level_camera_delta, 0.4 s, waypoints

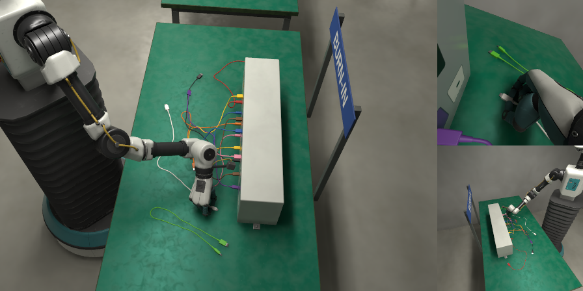R 16 1348 666, 27 96 -11, -36 0 -93, 2, tips 18 33 106, 19 56 108, 7 45 63, -10 42 57, -22 41 51. Base. Camera 1344, 3 82 57, 100 -3 0

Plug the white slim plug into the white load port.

R500485499500499500498t501516490i504481486m500500500r500501499l500500500 B500500500
